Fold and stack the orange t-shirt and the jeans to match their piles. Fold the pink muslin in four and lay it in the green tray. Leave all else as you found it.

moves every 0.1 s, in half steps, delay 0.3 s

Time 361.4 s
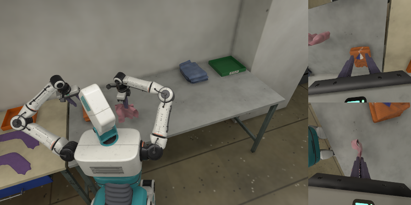C542 R440727494497599511517489598003e507672456 L363709491506594533404515476045e304683429

B494500417
B494500416
B494501415
B494501416
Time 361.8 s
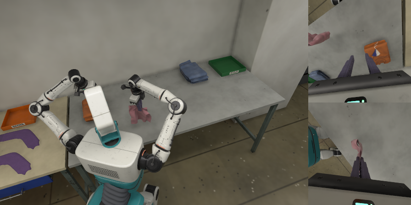C542 R468727483500599512543489589003e523672426 L393709502515594530401515503045e321683461

B494500417
B495500418
B495500420
B495501422
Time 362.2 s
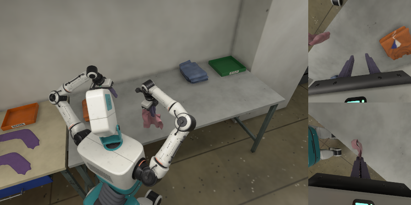C542 R487727470503599512562489577003e528672405 L419709504521594526404515525045e337683479

B494501425
B495500428
B495500432
B496500436
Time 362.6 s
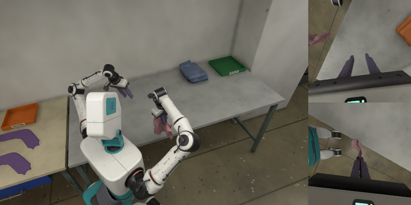C542 R506727448506599510581489558003e527672371 L449709500528594520415515550045e367683499

L498500501 B496500440
B496500445
B496500450
B497500455
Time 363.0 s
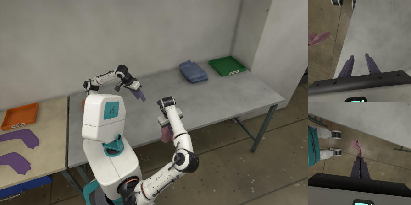C542 R515727429508599509591489541003e521672349 L470709491531594514426515566045e389683506

R501500502 B498501461
R501500502 B498501467
L499500503500498500500 B498500473
B498500479
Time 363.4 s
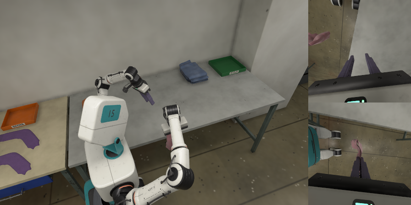C542 R520727415509599508596489528003e514672336 L484709483533594509436515576045e405683509

B499500486
R499500503 L498500501 B500500492
hold
B503500500
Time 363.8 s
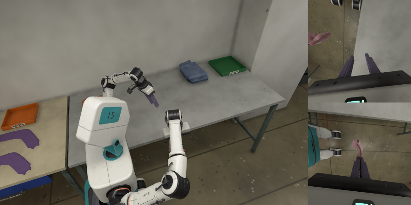C542 R521727409509599507597489521003e510672330 L489709479533594508440514579045e412683510

B508500501
B514500500
L503502501 B518500500
B522500500
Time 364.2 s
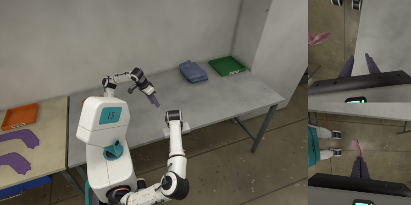C542 R522726409510599507597489521003e511672330 L491709479533594507441515579045e415683510

B526500500
B531500500
B535500500
B539500500
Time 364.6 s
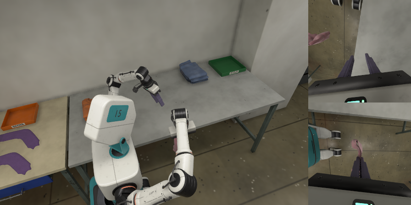C542 R531727412510599507597489521003e520672333 L500709482533594507441515579045e424684513

B543500500
B546500500
B550500500
B553500500
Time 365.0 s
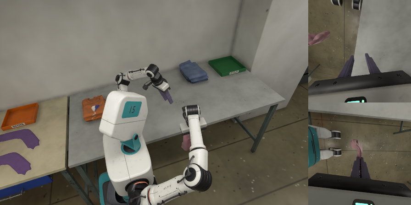C542 R545727416510599507597489521003e531672337 L513709486533594507441515579045e435684517

B557500500
B560500500
B562500500
B564500500
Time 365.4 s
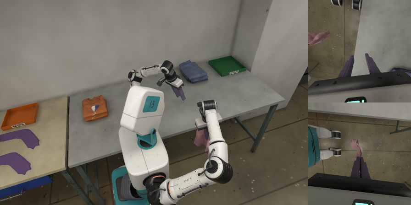C542 R569727424510599507597489521003e558672345 L538709494533594507441515579045e462684526

B566500500
B569500500
B571500500
B572500500
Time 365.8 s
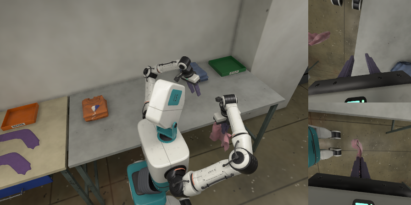C542 R596727433510599507597489521003e585672354 L565709503533594507441515579045e489684535

B573500500
B573500500
B574500500
B575500500
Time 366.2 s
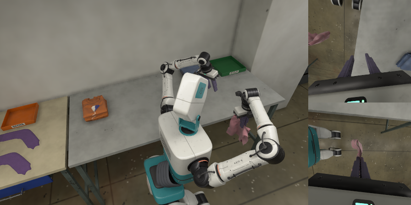C542 R626727443510599507597489521003e615672364 L595709513533594507441515579045e519684545

B575500500
B574500500
B574500500
B573500500
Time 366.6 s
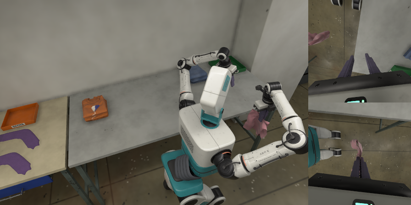C542 R657727454509599507597489521003e646672375 L626709524533594507441515579045e550684555

B572500500
B570500500
B568500500
B566500500
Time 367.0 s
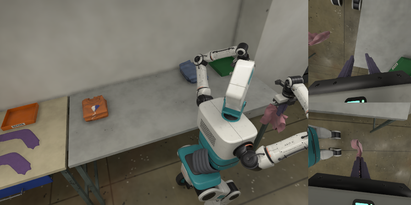C542 R688727464509599507597489521003e676672385 L656709534533594507441515579045e580684565

B565500500
B562500500
B559500500
B556500500
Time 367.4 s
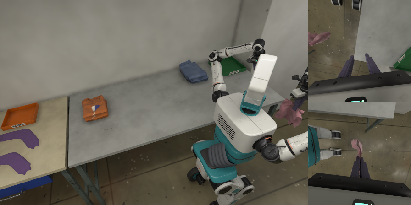C542 R716727473509599507597489521003e704672394 L684709543533594507441515579045e608684575

B554500500
B550500500
B546500501
B543500501
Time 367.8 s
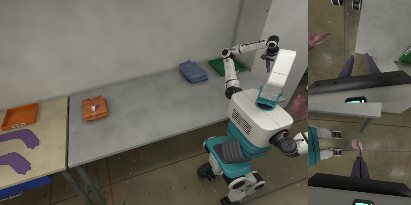C542 R739727481509599507597489521003e728672402 L708709551533594507441515579045e632684583

B539500500
B535500499
B530500500
B526500500
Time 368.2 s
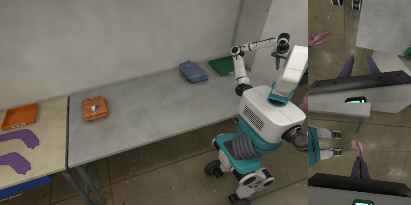C542 R756727487509599507597489521003e742672407 L724709557533594507441515579045e646684587

B522500500
B518500500
B513500500
B508500500
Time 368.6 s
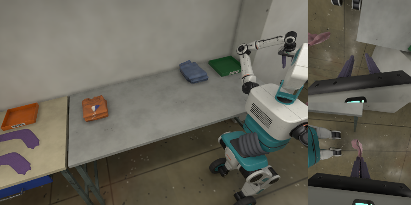C542 R769727491509599507597489521003e758672412 L737709561533594507441515579045e661684592

hold
B501500502
B500500507
B501500512
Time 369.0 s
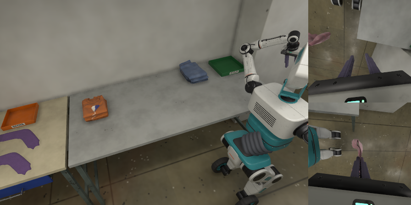C542 R773727492509599507597489521003e761672413 L741709562533594507441515579045e665684594

B501500518
B501500523
L498500501 B502500528
B502500534
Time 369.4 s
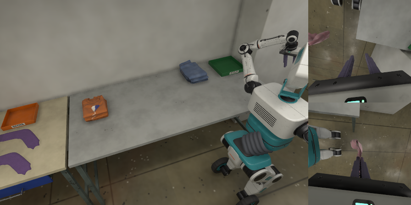C542 R772727496509599507596489524003e763672416 L738709565533594508438515577045e661684593

R501500502 B502500539
B502500543
B502500548
B503500553
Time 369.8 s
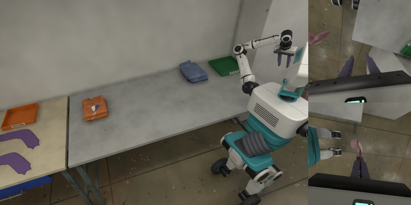C542 R769727506508599508594489534003e768672426 L728709571532594512431515571045e649684592

L498500501 B503500557
B503500561
B503500565
R498500501 B503501568
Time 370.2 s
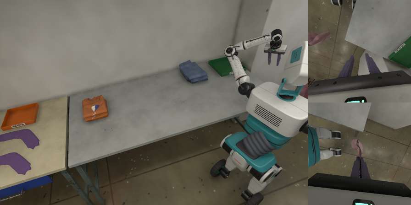C542 R762727521507599509587489548003e774672443 L712709579530594517421515559045e630684587

B504501571
R498500501500498500500 B504500574
B504500577
B503500579
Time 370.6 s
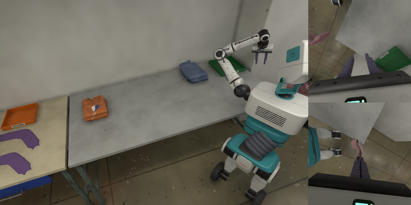C542 R752727537505599511577489563003e778672459 L692709585526594522411515544045e613684580

L498500501 B504500581
B504500583
B504501584
B504501584
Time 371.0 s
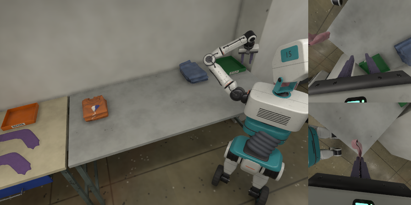C542 R731727556502599511557489582003e777672491 L661709587520594528403515519045e584684558

B504500585
B504500586
B504500585
B504500584
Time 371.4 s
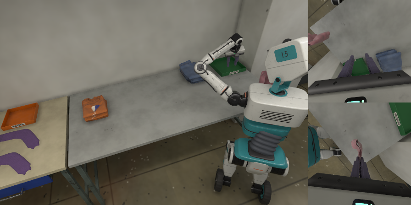C542 R708727570499599511534489593003e768672518 L631709581512594532401515493045e564684533

B504500583
B504501583
B504501581
B504500579
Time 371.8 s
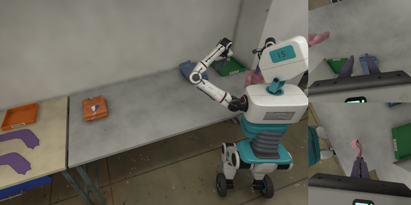C542 R685727576497599511512489599003e757672536 L608709569504594534405515471045e554684512

B504500576
B504500573
B504500571
B503500568
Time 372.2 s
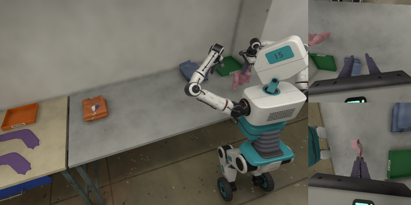C542 R656727576494599510485489598003e734672560 L584709549495594534417515446045e548684475

B503500564
B503500560
L501500502 B503500556
B502500551
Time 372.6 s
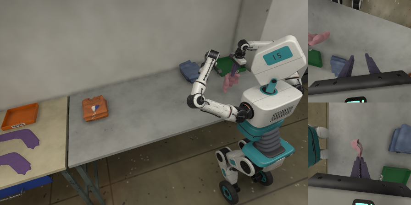C542 R635727571492599508465489593003e714672571 L570709529488594532430515430045e550684450

B502500547
B502500543
R501500502 B502501538
B502501532
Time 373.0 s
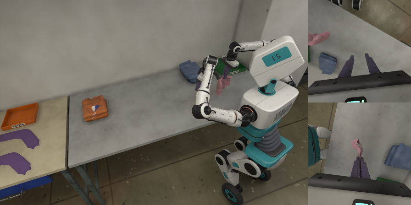C542 R621727565491599507452489587003e702672576 L563709515484594530440515421045e554684435

B501500527
L501500502 B501499522
B501500517
R501500502 L501500502 B501500511
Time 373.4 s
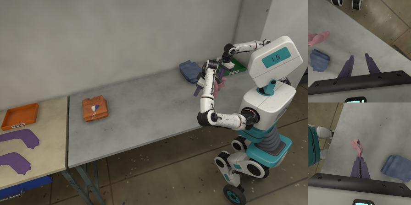C542 R610727558490599506442489581003e687672579 L558709502480594528450515414045e560684419

B500500505
hold
hold
hold
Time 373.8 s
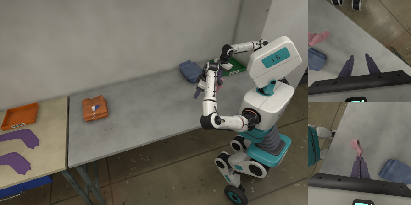C542 R607727556490599505439489578003e683672580 L557709498479594527454515413045e562684416

hold
hold
hold
R516496516502502499500
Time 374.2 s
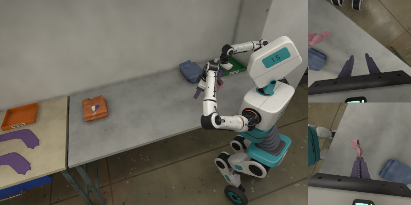C542 R607727556490599505439489579003e683672580 L558709498479594527454515413045e562684416

R534492533504504501500
R551488550505504502500
R561488559506506500500
R565488565508506499500
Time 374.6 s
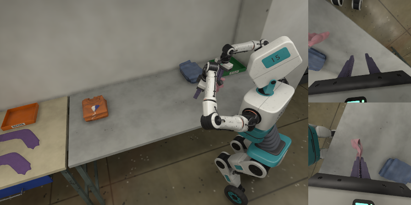C542 R611726560489599507440488579003e687672582 L557709498479594527454515413045e562684416

R563490567508506499500e567506517
R560490570508506499500e567508515
R558490571509506501500e562512515
R556492572509508501500e558516514
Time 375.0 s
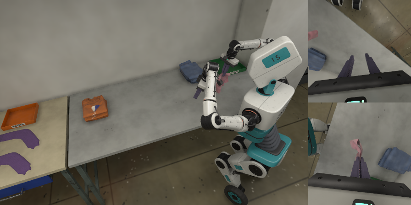C542 R624723574489599513444483581003e702673587 L558709498479594527453515413045e562684416

R554494572508508499500e555520511
R551494573508506499500e549520508
R549494574509506501500
R549494574509508501500
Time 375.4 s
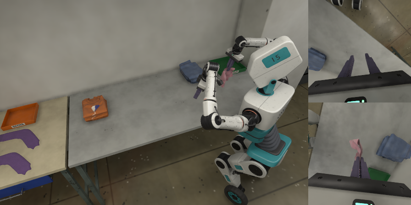C542 R637722589488597519448478583003e715677590 L558709498479594527454515413045e562684416

R547496575509508501500
R543498576509506501500
R543498576509506501500
R541498577509508501500e530516500
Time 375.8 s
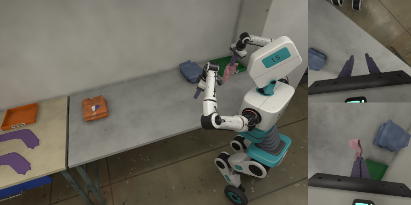C542 R647721606488596525453472584003e725683592 L558709498479594527453515413045e562684416

R539498576509508501500e527514499
R537500578509506501500e526518502
R537502582510506503500e526522502
R538504584510506505500
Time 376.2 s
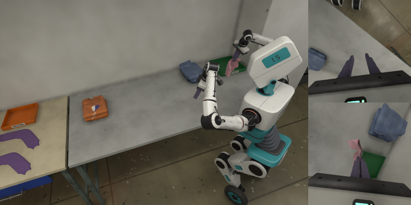C542 R655720621489595530457468584003e731686593 L558709498479594527453515413045e562684416

R536504585510506505500
R532506586508504506500
R528508588508504506500
R522510588510506505500
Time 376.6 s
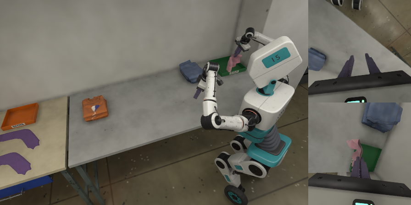C542 R664721639487592537462461584003e736691593 L558709498479594527454515413045e562684416

R515510588510506505500
R506510585510506505500
R499512583510504505500e479498507
R492516581510504505500
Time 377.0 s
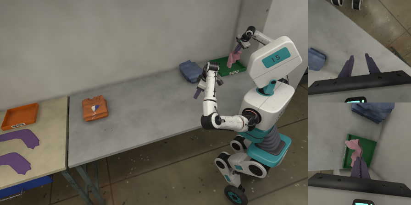C542 R670723660485589543467455583003e737695595 L558709498479594527453515413045e562684416

R488522582510504505500
R482528584510502505500
R482528582510502505500
R482524565510502505500
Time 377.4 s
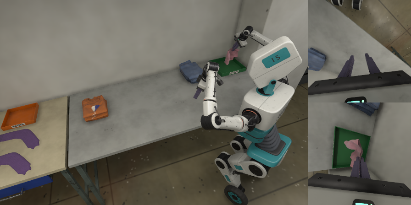C542 R669727678484586549471449581003e731696597 L558709498479594527454515413045e562684416

R483516544508502504500
R488506521
hold
R498500501
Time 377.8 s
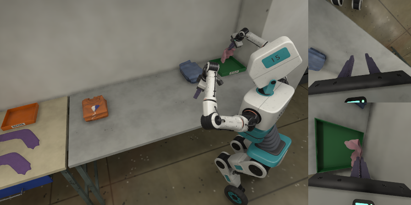C542 R666732693483582554474443578003e723698600 L558709498479594527453515413045e562684416

R500500500
hold
hold
hold
